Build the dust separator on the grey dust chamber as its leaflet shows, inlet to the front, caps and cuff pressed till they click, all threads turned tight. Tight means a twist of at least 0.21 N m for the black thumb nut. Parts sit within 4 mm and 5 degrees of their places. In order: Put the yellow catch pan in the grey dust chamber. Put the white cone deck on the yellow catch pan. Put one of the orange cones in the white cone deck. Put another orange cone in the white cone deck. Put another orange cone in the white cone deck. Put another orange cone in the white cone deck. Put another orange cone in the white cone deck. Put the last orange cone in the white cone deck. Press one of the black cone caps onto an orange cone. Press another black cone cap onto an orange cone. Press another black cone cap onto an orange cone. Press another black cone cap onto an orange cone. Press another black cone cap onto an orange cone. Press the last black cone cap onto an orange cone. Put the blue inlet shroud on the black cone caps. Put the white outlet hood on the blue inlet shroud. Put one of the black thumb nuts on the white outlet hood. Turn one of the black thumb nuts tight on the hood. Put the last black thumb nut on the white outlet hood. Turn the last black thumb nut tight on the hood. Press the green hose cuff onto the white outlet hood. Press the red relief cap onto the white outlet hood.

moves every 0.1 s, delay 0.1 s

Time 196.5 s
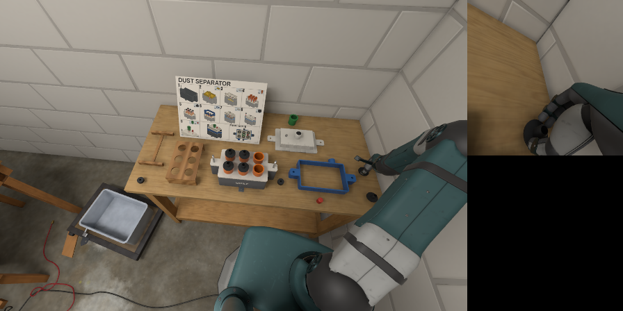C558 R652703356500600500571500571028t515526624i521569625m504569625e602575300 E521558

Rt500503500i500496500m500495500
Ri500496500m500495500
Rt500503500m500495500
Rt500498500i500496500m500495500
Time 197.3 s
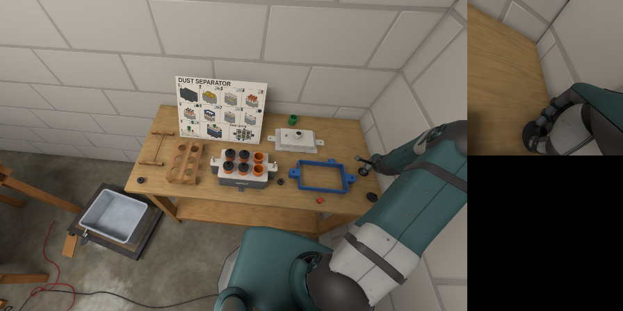C558 R652703356500600500571500571015t515528624i521560625m504557626e602575300 E521558

Ri500496500m500500499
Ri500496500
Ri500496500
Ri500496500
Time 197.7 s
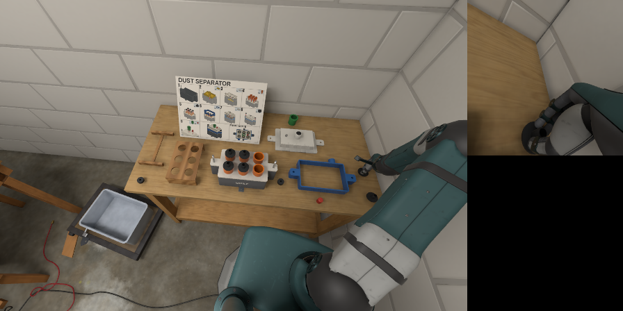C558 R652703356500600500571500571014t516526624i521555625m504555625e602575300 E521558

Rt500504500i500499500
Rt500508499i499497499m500498500
Rt500509498i499497498
R500499500t500509498i499495498m500497499
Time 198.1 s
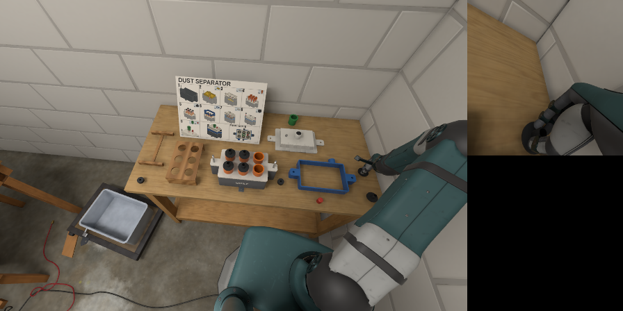C558 R652703356500600500571500571012t515528624i521554626m504555625e602575300 E521558

R500493500t501509498i500494498m500496499
R500488500t501510498i500492497m501495498
R500490500t501511497
hold
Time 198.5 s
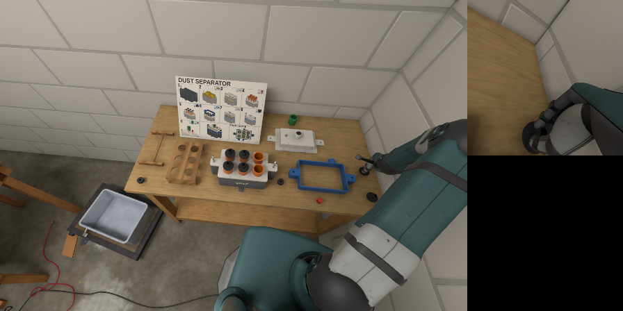C558 R652700356500600500571500571010t515529624i521554625m504555625e601573299 E521558

Rm500496498
R500500500
R499498500500500500500
R494490499500499500500
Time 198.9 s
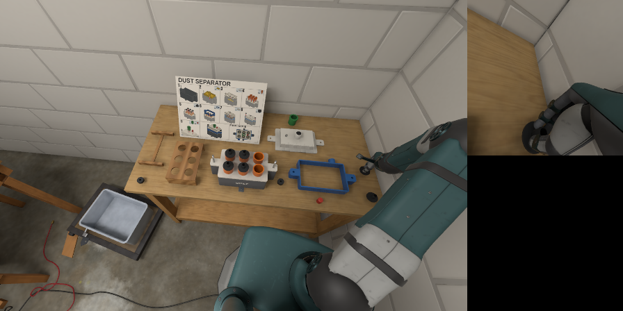C558 R652699356500600500571500571010t515529624i522553625m504555625e601573299 E521558

R488482499500498500500
R475475498500497500500
R463473497500495500500
R454474496500493500500t501512497m500495498
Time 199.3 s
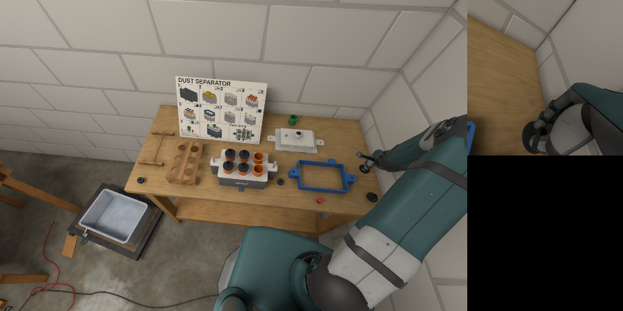C558 R647693356500600500569500573010t515529624i522553625m504555625e597566297 E521558

R448477496500492500500t502514497i499492497
R445479496500492501500t502515496i499491496m501494497
R444480497499491501500t502516496i499490496m501494497
R444481497499490501500
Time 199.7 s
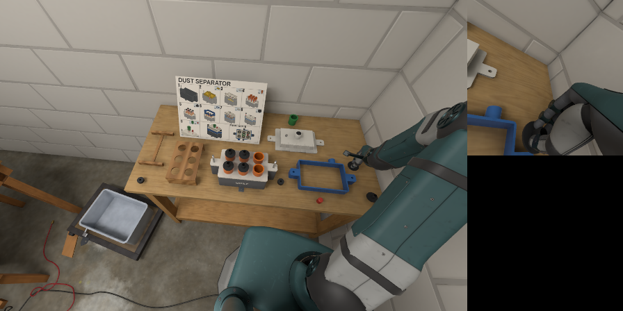C558 R627683354501600501561499579009t516530624i522553625m504554625e585554293 E521558

R443482497500490501500
R442484497500489501500
R442484497500488501500
R442484497499488501500
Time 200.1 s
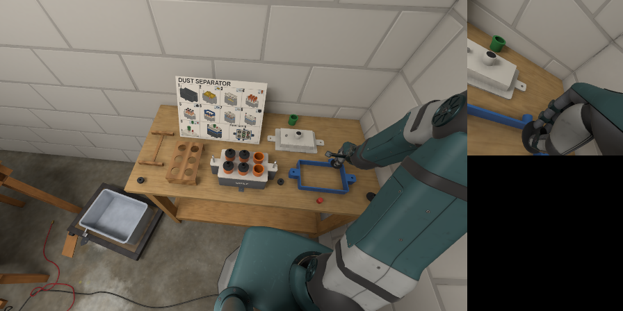C558 R604675352501600500549499587009t516530624i522553625m504554625e573546288 E521558

R441485497500487501500
R440485497500486501500
R440485497500486501500
R440486497499485501500
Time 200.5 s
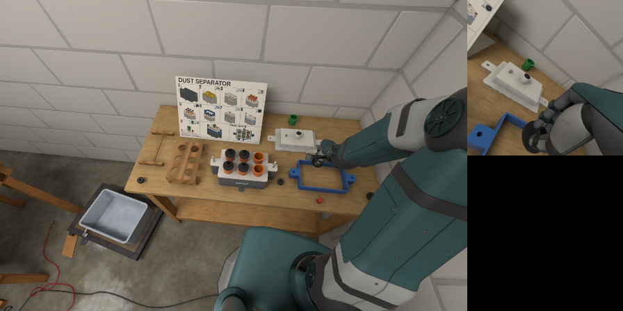C558 R581669350501600501532499595009t516530624i522553625m504554625e561539281 E521558

R439487497499485501500
R439488496500484501500
R438490496500484501500
R438493496500484501500
